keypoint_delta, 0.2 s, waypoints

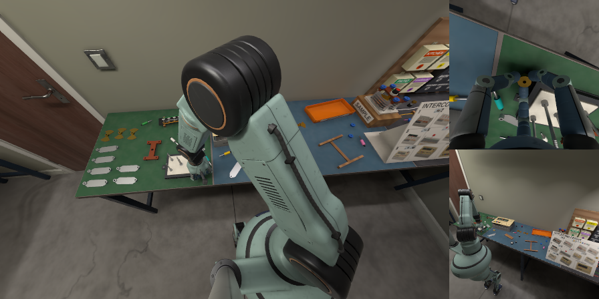R -115 697 266, 1 100 0, -100 1 8, 18, tips 0 -16 145, 15 8 145, -16 8 145. Base. Head -5 60. Camera 713, 0 87 50, 100 0 0

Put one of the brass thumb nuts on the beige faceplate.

R500500500486499501514499499t500510495i485492491m516492491 B500500500 E499499
